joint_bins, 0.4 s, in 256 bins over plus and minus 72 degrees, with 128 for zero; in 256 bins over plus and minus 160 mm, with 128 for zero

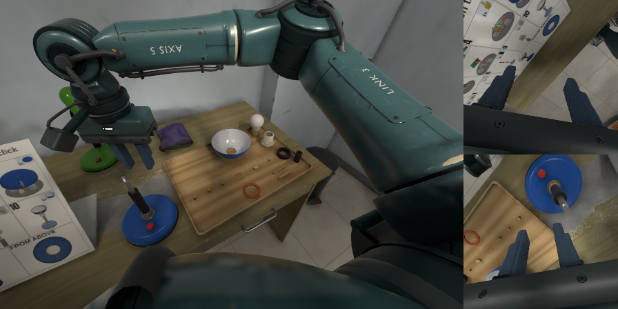R joints 107 5 -93 88 -74 89 104, 410 57 227, 1 -1 -100, 38 92 0, 32. L joints 115 73 -88 108 105 -111 -20, 381 361 300, 1 0 -100, -85 -52 -1, 64. Torso joints 320. Base. Head -22 45. Camera 105 -30 501, 66 -26 -71, -37 -93 0

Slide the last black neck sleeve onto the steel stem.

125 161 124 153 123 126 120 75 128 128 128 128 128 128 128 148 128 128 128 128 128 128
